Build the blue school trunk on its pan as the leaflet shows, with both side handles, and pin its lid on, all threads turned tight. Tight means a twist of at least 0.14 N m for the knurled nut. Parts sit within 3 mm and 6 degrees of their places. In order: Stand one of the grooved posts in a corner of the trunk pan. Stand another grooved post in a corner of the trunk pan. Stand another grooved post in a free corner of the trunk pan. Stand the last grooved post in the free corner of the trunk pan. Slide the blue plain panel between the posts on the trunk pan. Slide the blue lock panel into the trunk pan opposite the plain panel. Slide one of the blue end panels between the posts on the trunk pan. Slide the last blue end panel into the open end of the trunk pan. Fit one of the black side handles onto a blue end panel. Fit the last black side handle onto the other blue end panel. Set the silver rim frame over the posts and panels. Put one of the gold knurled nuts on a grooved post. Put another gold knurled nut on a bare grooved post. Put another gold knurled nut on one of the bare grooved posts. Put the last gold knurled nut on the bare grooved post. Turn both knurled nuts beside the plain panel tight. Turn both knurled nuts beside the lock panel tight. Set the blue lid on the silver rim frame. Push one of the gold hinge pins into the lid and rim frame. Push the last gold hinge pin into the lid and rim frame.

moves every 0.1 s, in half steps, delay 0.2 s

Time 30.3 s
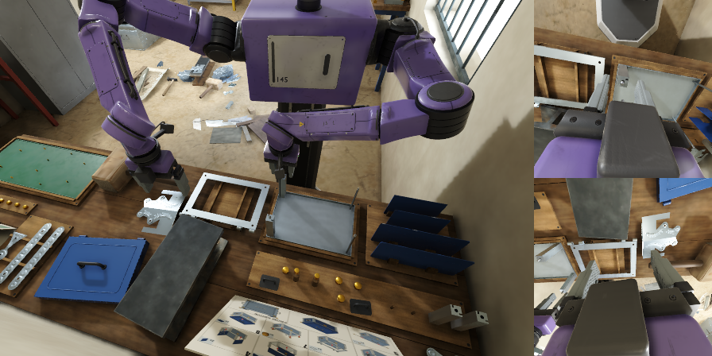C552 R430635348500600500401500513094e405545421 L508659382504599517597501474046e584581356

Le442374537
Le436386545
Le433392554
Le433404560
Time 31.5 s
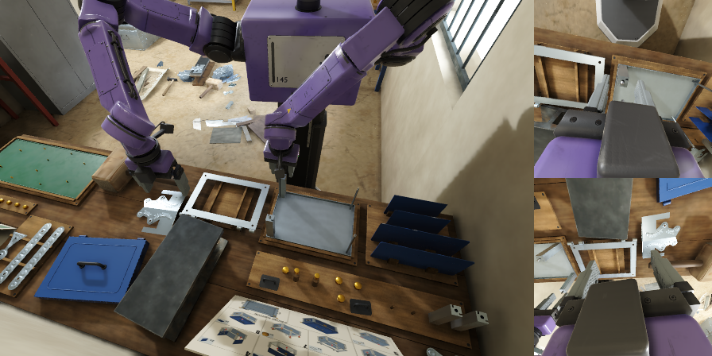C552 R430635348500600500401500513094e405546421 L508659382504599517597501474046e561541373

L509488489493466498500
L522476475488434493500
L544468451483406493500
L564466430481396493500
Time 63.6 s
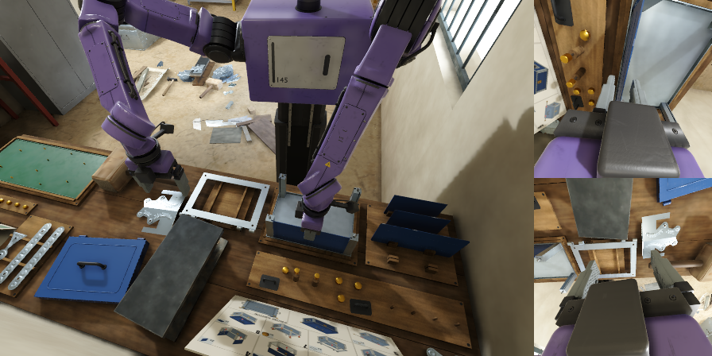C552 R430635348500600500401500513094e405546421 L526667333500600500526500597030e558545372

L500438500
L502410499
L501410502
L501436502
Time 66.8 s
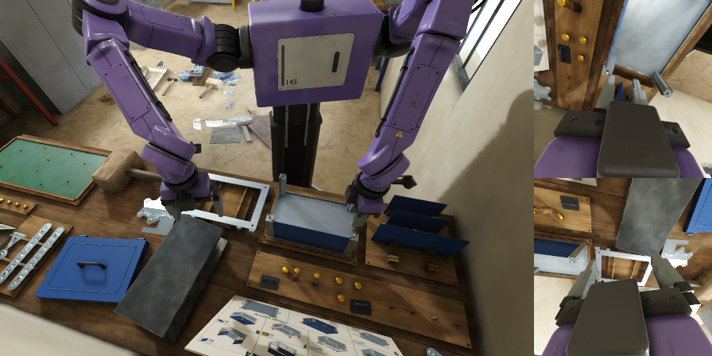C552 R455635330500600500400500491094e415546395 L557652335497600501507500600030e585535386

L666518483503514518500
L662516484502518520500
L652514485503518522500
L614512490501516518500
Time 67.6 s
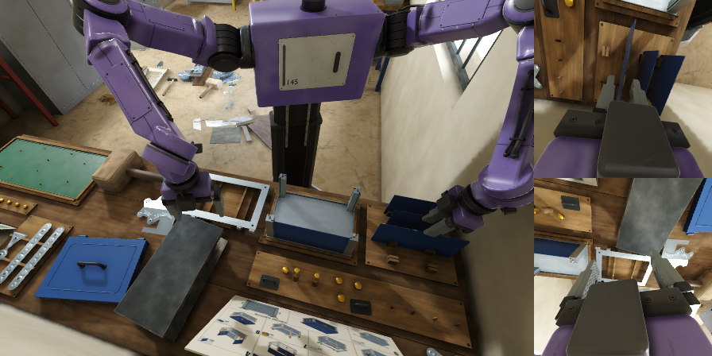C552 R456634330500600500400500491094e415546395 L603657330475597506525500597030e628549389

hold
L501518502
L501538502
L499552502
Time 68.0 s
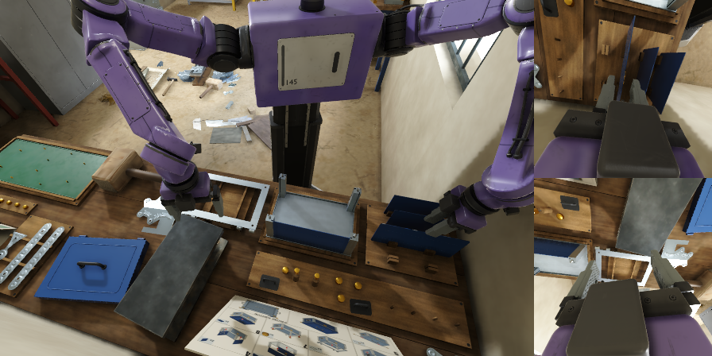C552 R455635330500600500400500491094e415546395 L604657331475597507526500597030e629549390

L498554501
L498542501
L500528500
hold
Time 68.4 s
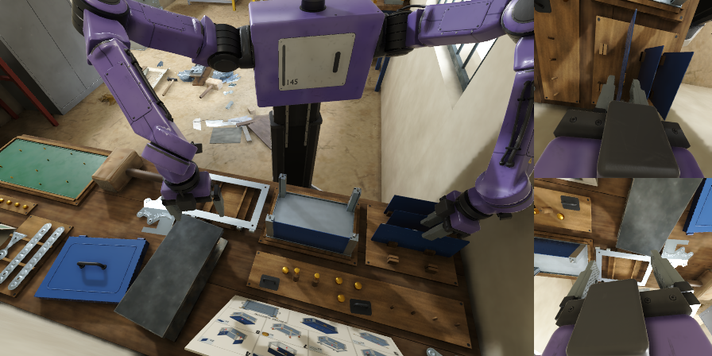C552 R455635330500600500400500491094e415546395 L604663331475597507526500597030e629553387

L500506500500500500470
L500502500
hold
hold
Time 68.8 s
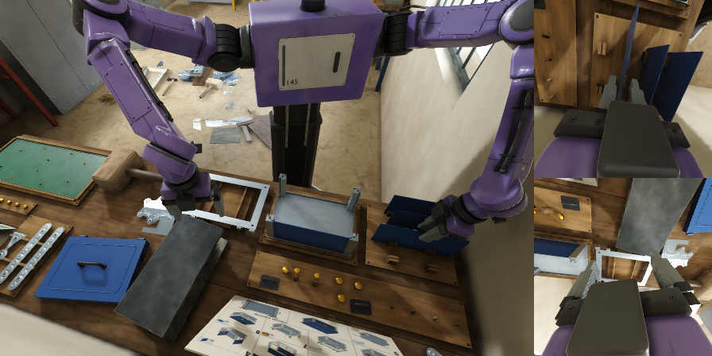C552 R455635330500600500400500491094e415546395 L604667331475597507526500597009e629555386

L500498500
L500480500
L500460500
L500442500
L495432504
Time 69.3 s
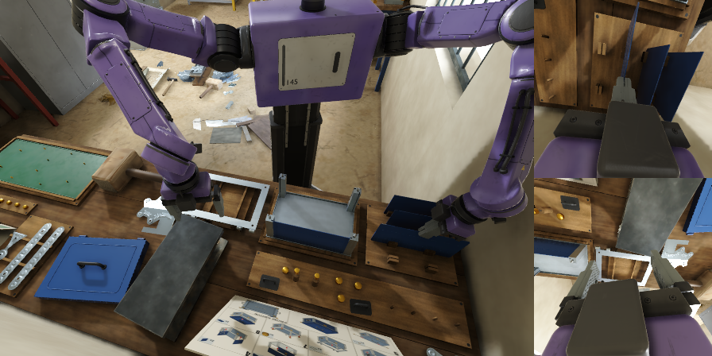C552 R455635330500600500400500491094e415546395 L604667331475597507526500597001e629555386

L476412518
L452394534
L425386550
L407388564
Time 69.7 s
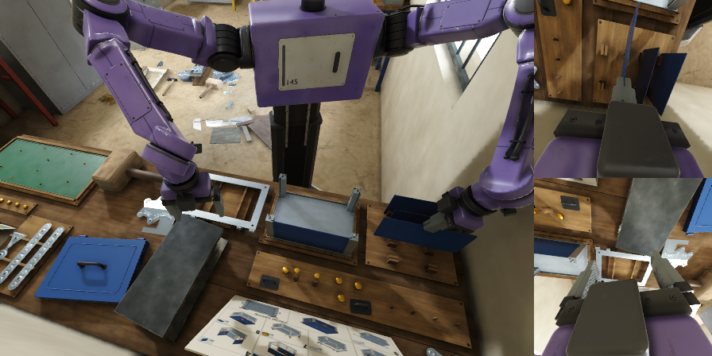C552 R455635330500600500400500491094e415546395 L603657331475597507526500597001e629548390

L394396572
L388404578
L385412581
L381420582
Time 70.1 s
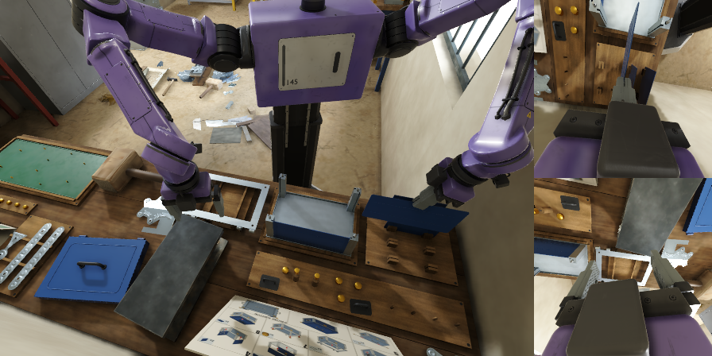C552 R455635330500600500400500491094e415546395 L590639340475597506526501597001e625534399

L378428586
L374436587e439446552
L369450590e434452545
L367468591
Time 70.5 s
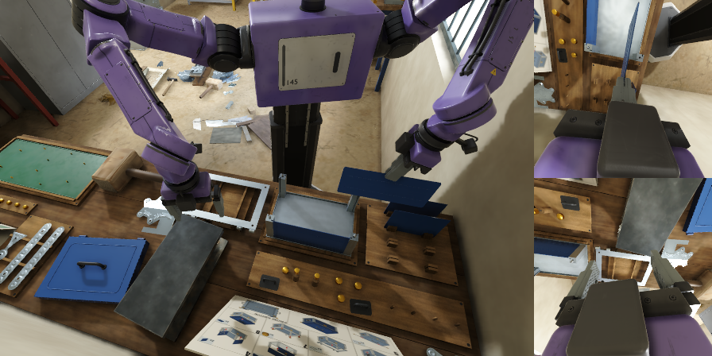C552 R455635330500600500400500491094e415546395 L571626352475597506526501597001e617523408

L371500590
L379536583
L405582567
L433612548
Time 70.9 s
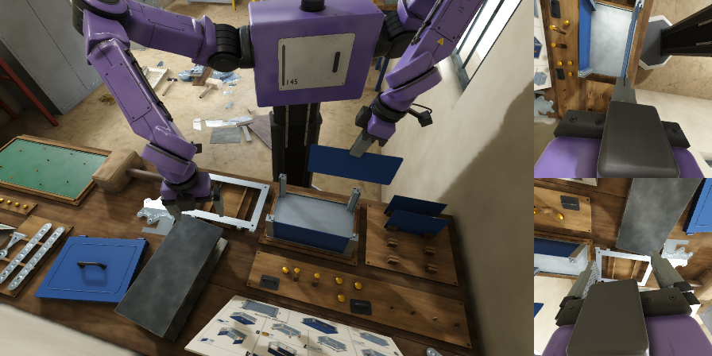C552 R455635330500600500400500491094e415546395 L550619366475597506526500597001e606516414

L463594528
L481558514
hold
hold
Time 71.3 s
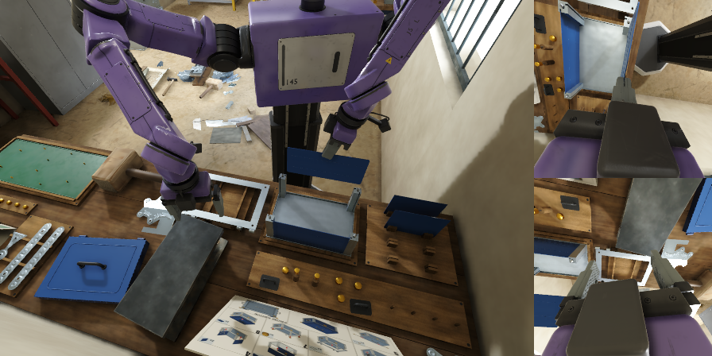C552 R455635330500600500400500491094e415546395 L538632374476597507526500597001e594518406

hold
hold
L500504500
L502510499
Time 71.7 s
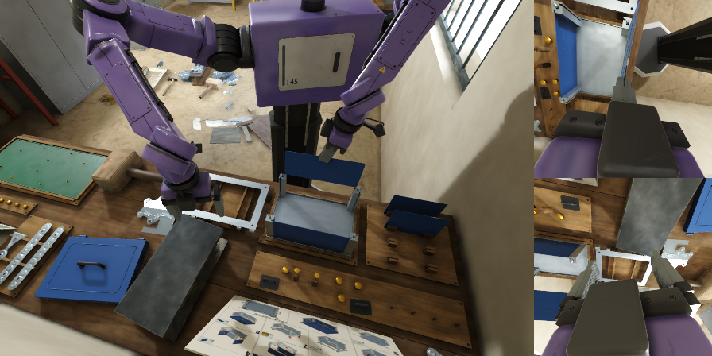C552 R455635330500600500400500491094e415546395 L537636375475597507526500597001e593519405

L502516499
L502518499
L500520500
L500520500
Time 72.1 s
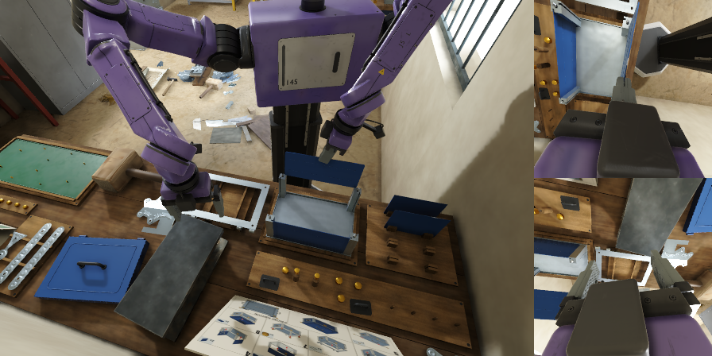C552 R455635330500600500400500491094e415546395 L537637375475597507526500597001e593519404

L500516500
hold
hold
hold
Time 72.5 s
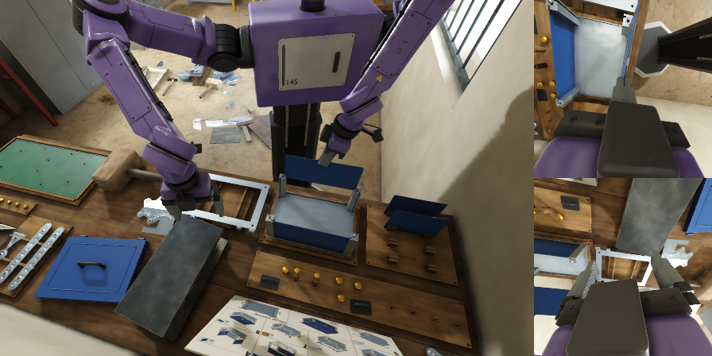C552 R455635330500600500400500491094e415546395 L537641375475597507526500597001e591521401

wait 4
L502498501
hold
hold
hold
L500522500
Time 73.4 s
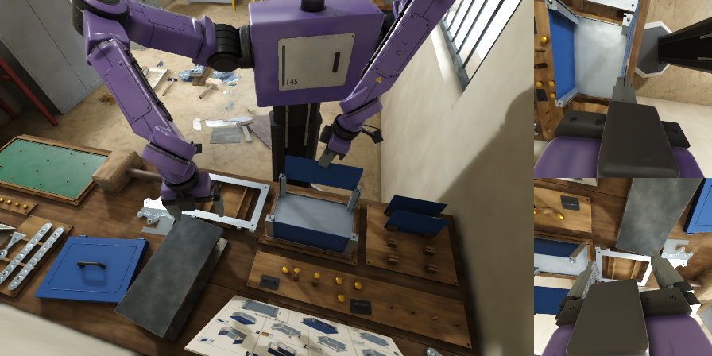C552 R455635330500600500400500491094e415546395 L537641375475597507526500597001e591521401

L500544500
L500564500
L500568500
L501570502
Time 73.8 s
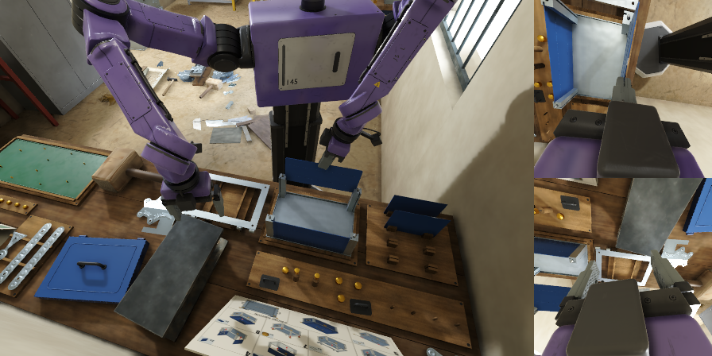C552 R455635330500600500400500491094e415546395 L537645375475597507526500597001e590522399

L501570502
L501570502
L502568501
L502556501
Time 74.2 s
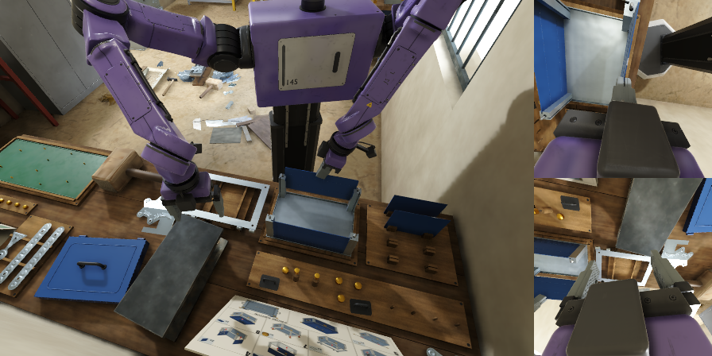C552 R455635330500600500400500491094e415546395 L537655375475597507526500597001e586528392

L502540499
hold
hold
L501502502
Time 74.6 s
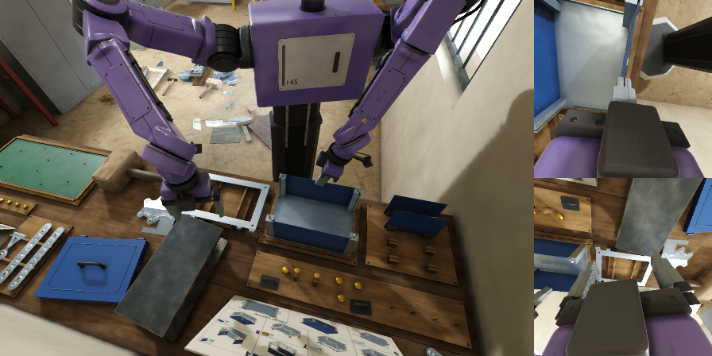C552 R455635330500600500400500491094e415546395 L537665375475597507526500597001e582535386

hold
hold
hold
L500502500499500498529
hold
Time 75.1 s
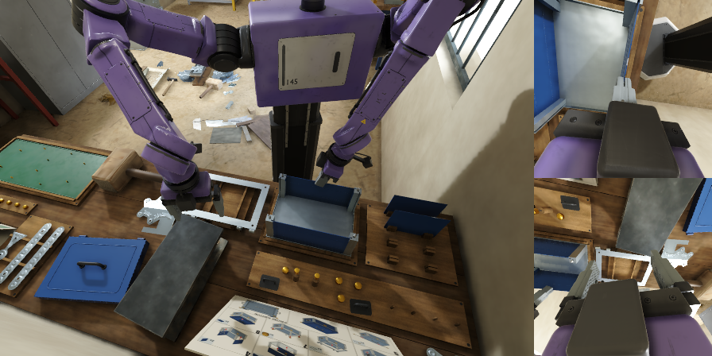C552 R455635330500600500400500491094e415546395 L537666375475597507526500597001e582536385

hold
hold
L500488500
L501468502
